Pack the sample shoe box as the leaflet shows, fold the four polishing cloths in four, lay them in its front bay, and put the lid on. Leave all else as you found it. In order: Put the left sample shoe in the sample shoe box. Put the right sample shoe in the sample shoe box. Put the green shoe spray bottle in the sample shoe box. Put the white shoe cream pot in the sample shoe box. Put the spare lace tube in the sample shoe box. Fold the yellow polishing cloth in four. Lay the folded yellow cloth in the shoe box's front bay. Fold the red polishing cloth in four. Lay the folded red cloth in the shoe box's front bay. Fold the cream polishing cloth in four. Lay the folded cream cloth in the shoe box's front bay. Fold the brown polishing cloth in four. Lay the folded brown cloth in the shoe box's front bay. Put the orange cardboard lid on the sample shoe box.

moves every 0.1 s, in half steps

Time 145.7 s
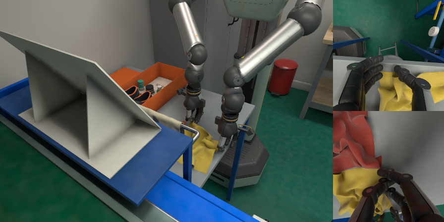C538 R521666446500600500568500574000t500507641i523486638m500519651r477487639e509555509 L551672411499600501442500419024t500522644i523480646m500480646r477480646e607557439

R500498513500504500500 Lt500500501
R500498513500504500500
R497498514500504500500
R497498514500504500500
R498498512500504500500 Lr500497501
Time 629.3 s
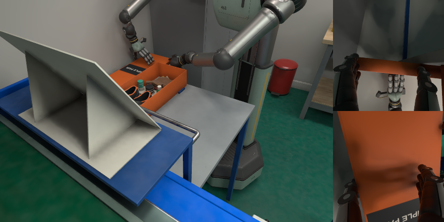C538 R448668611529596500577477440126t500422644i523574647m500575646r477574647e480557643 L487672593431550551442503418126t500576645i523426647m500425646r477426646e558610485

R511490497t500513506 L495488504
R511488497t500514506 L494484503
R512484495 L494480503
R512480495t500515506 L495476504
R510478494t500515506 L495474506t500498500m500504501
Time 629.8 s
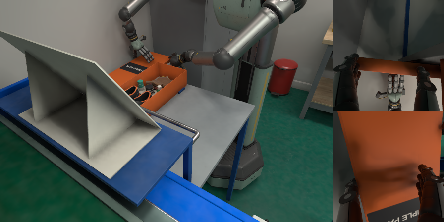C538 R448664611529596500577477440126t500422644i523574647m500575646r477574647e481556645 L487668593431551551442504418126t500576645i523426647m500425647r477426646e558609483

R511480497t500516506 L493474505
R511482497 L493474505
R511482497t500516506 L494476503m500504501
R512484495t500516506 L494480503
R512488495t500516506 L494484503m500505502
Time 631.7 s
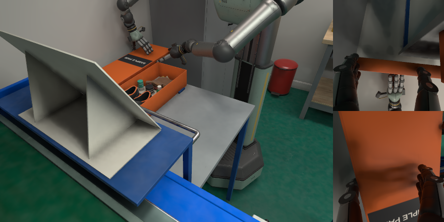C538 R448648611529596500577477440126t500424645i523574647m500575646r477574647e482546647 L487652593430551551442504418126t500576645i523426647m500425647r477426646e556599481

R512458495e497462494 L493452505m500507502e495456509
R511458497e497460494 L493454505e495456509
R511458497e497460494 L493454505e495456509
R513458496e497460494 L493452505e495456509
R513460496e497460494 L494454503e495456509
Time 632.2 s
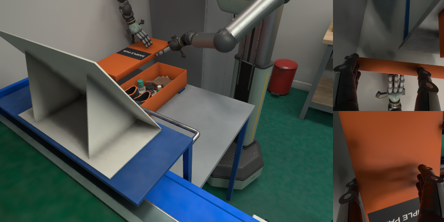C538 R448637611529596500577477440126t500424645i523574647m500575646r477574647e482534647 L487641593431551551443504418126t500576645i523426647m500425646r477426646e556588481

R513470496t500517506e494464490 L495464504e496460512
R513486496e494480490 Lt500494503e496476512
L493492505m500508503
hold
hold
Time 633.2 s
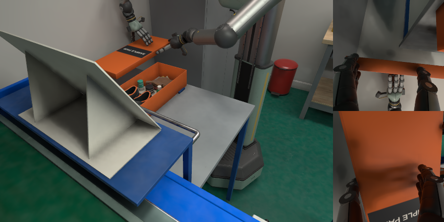C538 R449634610529596501577477440126t500424645i523574647m500575646r477574647e482529647 L489638592431551551443504418126t500576645i523426647m500425646r477426646e557583481

R527498483 L508494493m500509503
R533498481 L513494489
R535500476 L516494486t500494502
R539500473 L518494482
R540498471 L520494479
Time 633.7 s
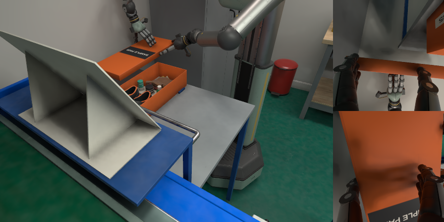C538 R455634605529596501577477440126t500425645i523574647m500575646r477574647e483529648 L494638587431551551442504418126t500576645i523426647m500425646r477426646e559583475

R540498467 L521494477m500509504
R542498463 L523496474m500510504
R542498459t500516505 L523494469e506488471
R542498454 L523494465
R541500452 L521494459
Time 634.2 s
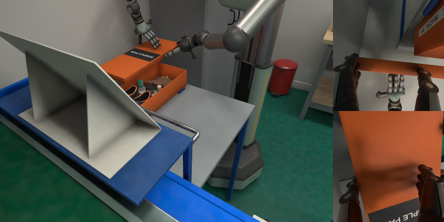C538 R463634595529596501577477440126t500425645i523574647m500575646r477574647e482529647 L502638577431551551442504418126t500576645i523426647m500425647r477426646e562581466

R540500449 L520494458
R538498448t500515505 L519496456
R536498444 L517494455500500504500e512484464
R532498442 L514494451m500511504
R530498439 L511496449t500493503m500511503
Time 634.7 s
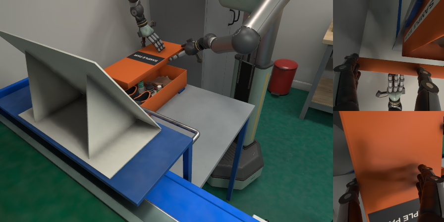C538 R469634582529596500577477440126t500425645i523574647m500575646r477574647e478530641 L509638564430550551442503418126t500576645i523426647m500425647r477426646e568578454

R527498435e474500455 L508496446
R524498436e479498453 L506494445
R523498438e479500453 L504494445
R522500437 L501494446e538486461
R517498437 L498496447e543492461
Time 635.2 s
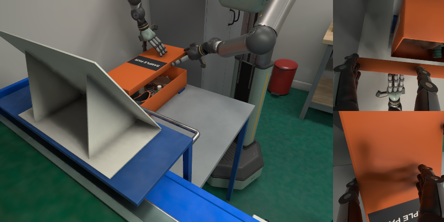C538 R472634566529596501577477440126t500425645i523574647m500575646r477574647e472530629 L512638548430550551443503418126t500575645i523426647m500426646r477426646e577573442

R515498438 L496496446t500494502e532484465
R515498438 L494494447
R511498440498500499500 L492494451498502504500
R510500442 L491494452
R509500444 L490496454t500495503
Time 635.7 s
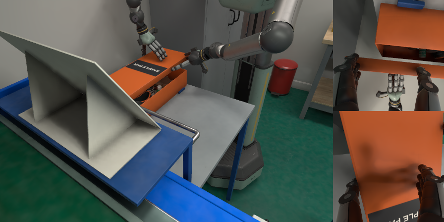C538 R472634551529596500577477440126t500425645i523574647m500575646r477574647e469531616 L512638533430550551442503418126t500575645i523426647m500427646r477426646e586568432

R508500446 L489498456
R506502449 L487498460t500495502
R504502453 L485498463m500508504
R504504457 L484500469
R502506461 L484502474e516502495
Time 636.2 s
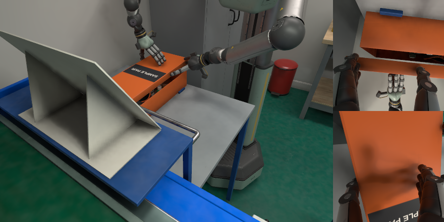C538 R471636540529596501577477440126t500425645i523574647m500575646r477574647e467532605 L510639522430550551442503418126t500575645i523426647m500427648r477426646e591563428

R502506465 L483502477m500508503e518506496
R504506471 L485502481t500496501m500508502e505500498
R506506476 L485500485
R507506479 L486500488m500507502
R507504483 L488500494
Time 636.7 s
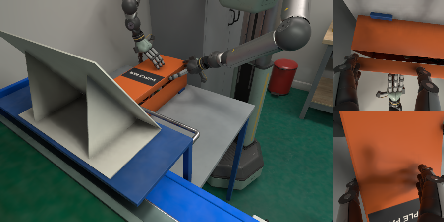C538 R469638534529596500577477440126t500425645i523574647m500575646r477574647e467534598 L508641516430550551442503418126t500575645i523426647m500427647r477426646e595564426

R508502489
L491494504m500507502
hold
Lt500496502
hold
Rt500515506 Lt500497502
hold
R512498495498500499500
Lt500497501
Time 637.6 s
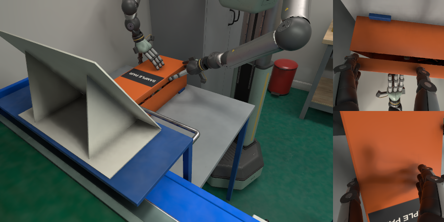C538 R468638534528596500577477440126t500425645i523574647m500575646r477574647e467534597 L508641515430550551442503418126t500575646i523426647m500427647r477426646e595563426

Rt500515505 L492494507m500506502
R512500495 L492496507
R512502495
R514504494499500497500 L492498507
R514504494t500513504 L495500506
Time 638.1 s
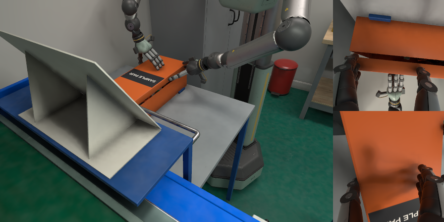C538 R469638534528596500577477440126t500425645i523574647m500575646r477574647e467534597 L508642515430550551442503418126t500575645i523426647m500427647r477426646e595564426

R513504496 L495500506t500498501
R513506496 L492500507502502501500
R512506495 L492500507m500505503
R512506495 L493500505t500498500m500505502
R512506495 L493502505
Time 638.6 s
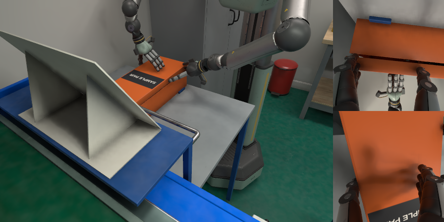C538 R469640534529596500577477440126t500425645i523574647m500575646r477574647e467535597 L508644515431550552442504419126t500575645i523426647m500427647r477426646e595565427

R512508495 L494502508
R512506495 L494502508m500505502
R512506495 L492504507
R510506494 L493504505t500498501
R512508495 L493502505
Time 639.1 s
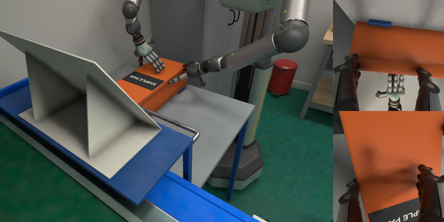C538 R469642534529596500577477440126t500425645i523574647m500575646r477574647e467537596 L508646515431550552442504419126t500575644i523426647m500427647r477426646e595566427

R512508495 L493502505
R512506495 L492502507m500504501
Lt500498501
R512500495
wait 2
Lm500503502
Lt500498502
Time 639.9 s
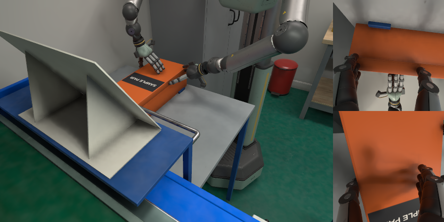C538 R469644534529596500577477440126t500425645i523574647m500575646r477574647e467537596 L508647515431551552442504419126t500575645i523426647m500427647r477426646e595567428

hold
Lm500503501
hold
R512502495 L493498505t500499500m500502500
R512504495 L493500505
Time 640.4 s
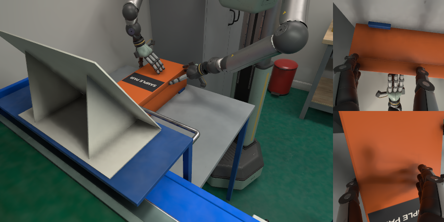C538 R469644534529596500577477440126t500425645i523574647m500575646r477574647e467538596 L508648515431551552442504419126t500575646i523426647m500427647r477426646e595567428

R512506495 L494502508
R510508494 L494502508t500499500
R510508494 L493504505t500499500
R512506495 L493504505t500499500
R512506495 L492502507m500502501
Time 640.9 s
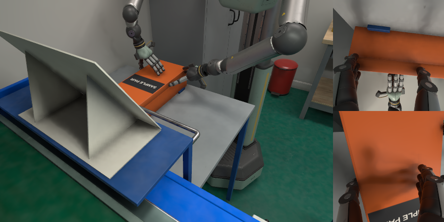C538 R469647534529596500577477440126t500425645i523574647m500575646r477574647e467539595 L508650515431550552442504419126t500575645i523426647m500426646r477426646e595568429

R512506495e500498487 L494502508
R510506494e500500487 L494502508
R510504494 L492500507
R512504495 L493500505
R512502495t500513505 L495498506
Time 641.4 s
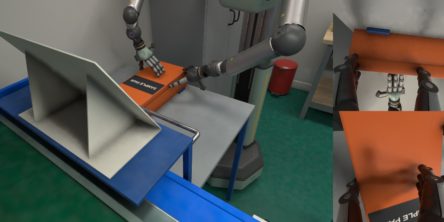C538 R469648534529596500577477440126t500425645i523574647m500575646r477574647e467539594 L508652515431550552442504419126t500575645i523426647m500426647r477426646e595570429

R512502495 L494498508
R510502494 L494498508
R510502494 L494498508
R512502495 L494498508
R513502493 L495500506
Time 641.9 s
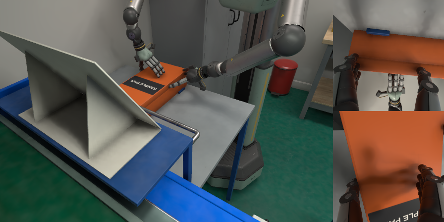C538 R469649534529596500577477440126t500425645i523574647m500575646r477574647e467540594 L508652515431550551442503419126t500576645i523426647m500426647r477426646e595570430

R502498501500500500500 L502498501500500500500
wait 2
Rt500508503 Lm500502501
Rt500507502
Rt500506502
Rt500505502
R504498500t500504501 L502498501m500501501
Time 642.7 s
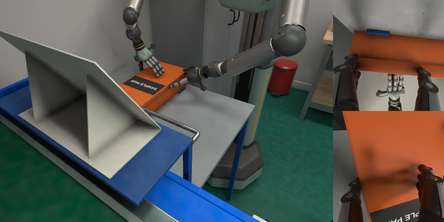C538 R468649534528596500577478440126t500429647i523574647m500575646r477574647e467539594 L509653515431551551442503419126t500576645i523426647m500426647r477426646e595570429

R497496505t500504501 L508496497
R492492507t500503501 L518494491
R492486507499500502500t500499500 L526490484m500501500
R495476506500498504500t500494498 L530486477t500501500m500499499
R496464503499498506500t500494497 L533480476
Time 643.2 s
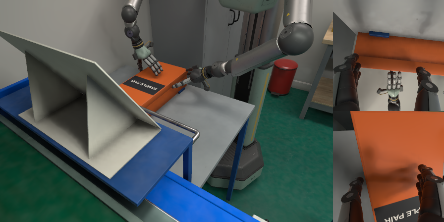C538 R466647536527596500577478441126t500430647i523574647m500575646r477574647e467538596 L513651512431550551442503419126t500575645i523426647m500427647r477426646e600568427

R499464497499500506500t500495498 L534478475
R498474495501500507500 L531478475496500498500
R498482490500498509500 L529478475496500495500
R500486482500498509500 L530478473495500493500e536472483
R501490476500500509500 L528478472493500492500e538474484
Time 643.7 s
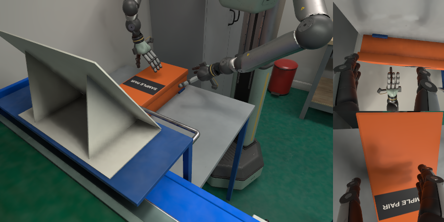C538 R465640533520598500579484441126t500424645i523574647m500575646r477574647e467534597 L521645504432554550442503418126t500576645i523426647m500426647r477426646e610561421

R504490471500500509500 L528478472493500492500
R504492466502498510500 L528476472493502492500
R503492463502498510500 L527476474490502493500
R502494462500500509500 L527476474490500493500
R502494462500500509500 L526476473493500492500
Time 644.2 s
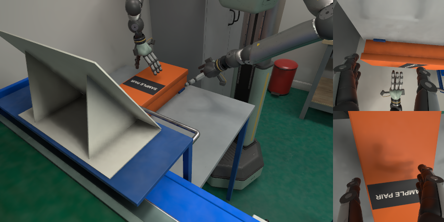C538 R465638523512599501581491442126t500424645i523574647m500575646r477574647e467533589 L529639496437563545442500419126t500576645i523426647m500426647r477426646e619552417

R500496466501500507500 L526478473493500492500
R498498470499500506500 L527478474493500492500
R500500470499500506500 L527478474492500489500
R498502470499500506500 L526478473492500489500
R496502469 L526478473492500489500e516462495
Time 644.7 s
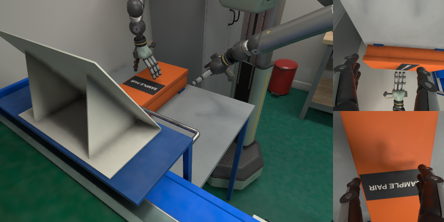C538 R464638514506600501581496442126t500424645i523574647m500575646r477574647e468533580 L536633488442571541442500418126t500576645i523426647m500426647r477426646e627543415

R494504468498500504500 L526480471492500489500
R496506469499500506500 L526478473492500489500
R496506473 L526480473492502489500
R497506476498500504500 L526478473492502489500
R497510480498500504500 L526478473492500489500
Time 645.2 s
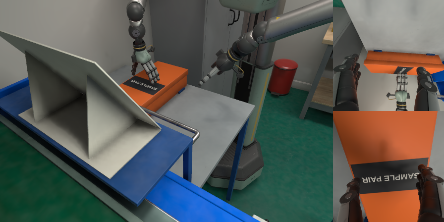C538 R462640505502600500581498442126t500424645i523574647m500575646r477574647e471535571 L543628479450579535442500419126t500576645i523426647m500426647r477426646e634535415

R496512487500500504500 L524480476494500490500
R497516492 L523482478494500490500
R497516496 L518486482495500493500
R498514499 L513488489497500494500
R500508500 L508492493
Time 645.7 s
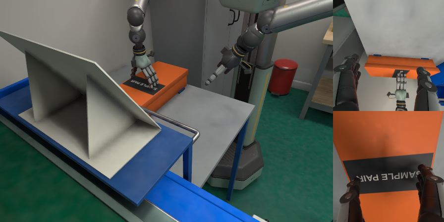C538 R461645502500600500581500442126t500424645i523574647m500575646r477574647e472538567 L549624473456584532442500419126t500576645i523426647m500426647r477426646e639531416

R499504502
hold
hold
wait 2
L500498504
R499498506 L499498506
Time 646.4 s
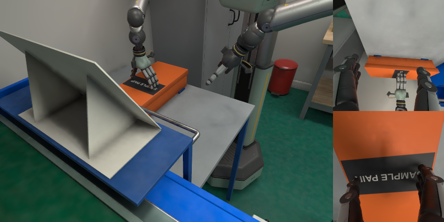C538 R461645502500600500581500442126t500424645i523574647m500575646r477574647e473538567 L549623472457584531442500419126t500576645i523426647m500426647r477426646e639530416

R499500506 L499498506
hold
hold
hold
R501502503
R501510503
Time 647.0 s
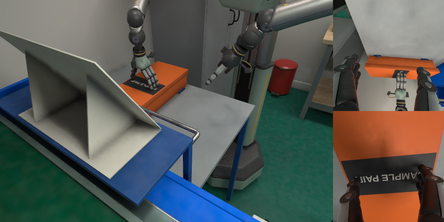C538 R461646502500600500581500442126t500424645i523574647m500575646r477574647e473538567 L549623473457584531442500419126t500576645i523426647m500426647r477426646e639530416

R501518503
R501520503
R502520505
R502516505t500501500i500499500m500499500
hold
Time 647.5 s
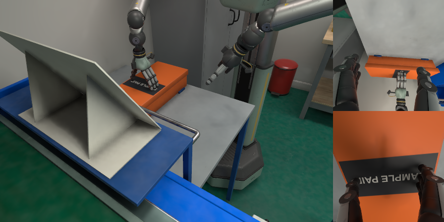C538 R461647502500600500581499442126t500423644i523575646m500575646r477574647e473540567 L549623473457584531442500419126t500576645i523426647m500426647r477426646e639530416

R502514505m500499501
Rt500502501r500499500
R502512505
Rt500503501
Ri500499501m500498501
R502510505t500503502
Ri500498501
R502512505r500499501
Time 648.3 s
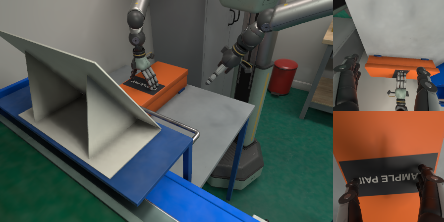C538 R461647502501600500581499442126t500423645i523574647m500574647r477574646e473539567 L549623473457584531442500419126t500576645i523426647m500426647r477426646e639530416

Rt500504502
Rm500498500
Rt500504501
hold
hold
R502500505
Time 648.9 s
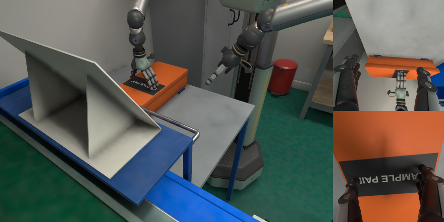C538 R461647502500600500581499442126t500424644i523574646m500574646r477575647e473540567 L549623473457584531442500419126t500576645i523426647m500426647r477426646e639530416

R501484507t500504502
R501466507t500504502m500498501r500498501
R501448507t500501500i500499500m500501500r500499500
R502440517496500503500t500498500i500501500m500501500r500500499
R501438528494500503500t500497499
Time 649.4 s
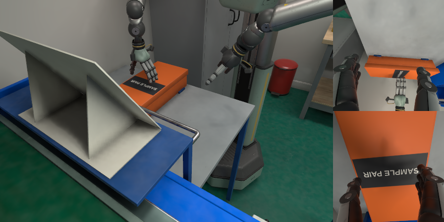C538 R461636505499600498581500442126t500425646i523574647m500574647r477573647e471534572 L549623473457584531442500419126t500576645i523426647m500426647r477426646e639530416

R500440538494500503500
R499444549495500504500r500501500
R500450556495500504500
R501454559495500502500
R501458559495500502500e495474570
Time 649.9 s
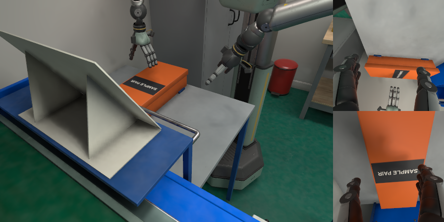C538 R460622518495600493581500442126t500424645i523574647m500574647r477574646e467526591 L548623473457584531442500419126t500576645i523426647m500426647r477426646e639530416

R501462559494500503500
R502466562492498503500
R502470562493498501500
R500472565493500501500
R500474565492500503500
